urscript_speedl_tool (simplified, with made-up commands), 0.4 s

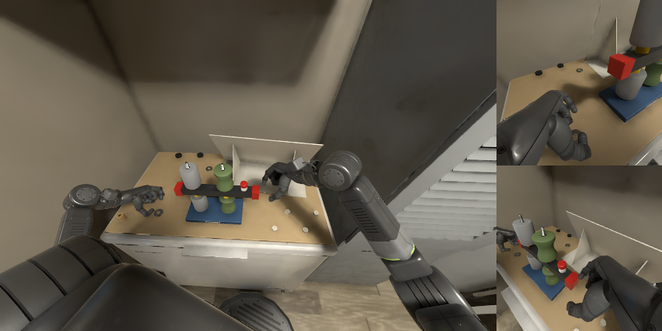R 64 419 322, -48 87 -14, -29 -1 96, 32, tips 16 15 124, 15 79 125, 6 43 74, -10 40 66, -22 39 59. L -351 567 356, 50 86 -12, -24 1 -97, 25, tips 16 -19 107, 16 -75 107, 6 -44 74, -10 -41 66, -21 -39 60. Base. Head 23 44. Camera 1481, 0 70 72, 100 0 0

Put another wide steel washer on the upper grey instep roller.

right: speedl(in_tool([0.000, 0.000, 0.000, 0.00, 0.00, 0.00]), a=5)
right: rq_move(171)
right: set_thumb([0.000, 0.000, 0.000])
right: set_index([0.000, 0.000, 0.000])
right: set_middle([0.000, 0.000, 0.000])
right: set_ring([0.000, 0.000, 0.000])
right: set_little([0.000, 0.000, 0.000])
left: speedl(in_tool([-0.069, 0.014, 0.052, -0.01, -0.03, 0.00]), a=5)
left: rq_move(188)
left: set_thumb([0.000, 0.000, 0.000])
left: set_index([0.000, 0.000, 0.000])
left: set_middle([0.000, 0.000, 0.000])
left: set_ring([0.000, 0.003, 0.000])
left: set_little([0.000, 0.000, 0.000])
set_base([0.000, 0.000, 0.000])
set_head([0.00, 0.00])
